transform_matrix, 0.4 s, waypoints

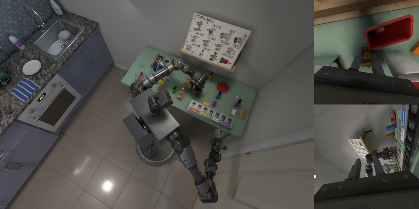R 410 -344 176, 70 67 25, 9 26 -96, 34. L 559 50 29, 0 0 -100, 100 7 0, 29. Base. Camera -121 -336 1489, 19 33 -92, 80 -59 -5
right matrix: 0.707 0.094 0.701 0.410 -0.697 0.261 0.668 -0.344 -0.120 -0.961 0.250 0.176; gripper: 0.034
left matrix: -0.066 0.998 0.000 0.559 0.998 0.066 0.001 0.050 0.001 0.000 -1.000 0.029; gripper: 0.029
base: 0.000 0.000 0.000

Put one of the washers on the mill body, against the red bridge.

left matrix: -0.065 0.998 -0.001 0.559 0.998 0.065 0.000 0.050 0.000 -0.001 -1.000 0.031; gripper: 0.000
